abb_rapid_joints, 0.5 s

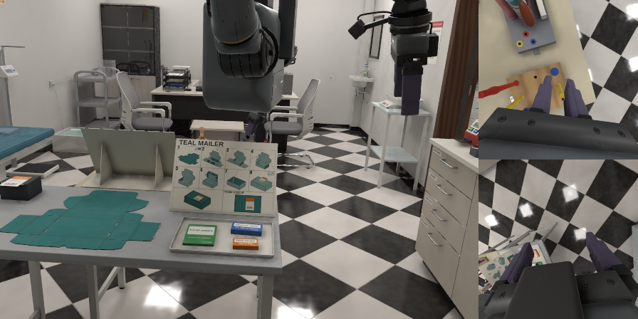R joints 5 126 14 124 -66 42 140, 374 -359 581, 12 19 -97, 2 -98 -19, 94. L joints -26 91 -93 49 9 36 80, -154 872 209, -36 10 -93, 30 95 -2, 25. Torso joints 623. Base. Camera 240 -1185 681, -20 94 -28, 97 22 4
T_ROB_R: MoveAbsJ [4.6,125.5,13.7,123.7,-65.9,41.9,139.8], vmax, fine, tool0;
T_ROB_R: g_MoveTo 94.0;
T_ROB_L: MoveAbsJ [-25.6,91.0,-93.1,48.5,9.4,36.4,79.6], vmax, fine, tool0;
T_ROB_L: g_MoveTo 24.6;
Set_torso [622.9];
Set_base [0.0,0.0,0.0];

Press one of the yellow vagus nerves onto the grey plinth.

T_ROB_L: MoveAbsJ [-22.9,88.0,-89.7,44.4,4.8,36.4,74.1], vmax, fine, tool0;
Set_base [-0.1,0.1,0.0];
